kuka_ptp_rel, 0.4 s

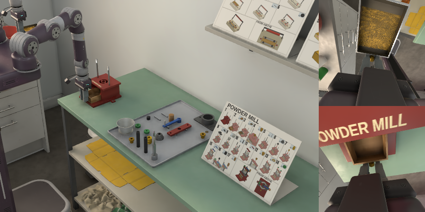R joints -18 84 -12 106 -7 3 24, 406 -80 874, -1 -1 -100, 1 -100 1, 21. L joints 44 0 51 93 0 36 -44, 300 418 1143, 0 -1 -100, 0 -100 1, 15. Torso joints 912. Base. Camera -760 -2186 2276, 54 66 -52, 78 -63 0

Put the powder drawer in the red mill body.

R: PTP_REL {A1 0.05, A2 -0.06, A3 0.13, A4 0.34, A5 1.90, A6 -0.95, A7 -1.75}
R: GRIP(0.4)
L: PTP_REL {A1 0.04, A2 0.00, A3 0.01, A4 0.01, A5 0.02, A6 -0.01, A7 -0.06}
L: GRIP(0.1)
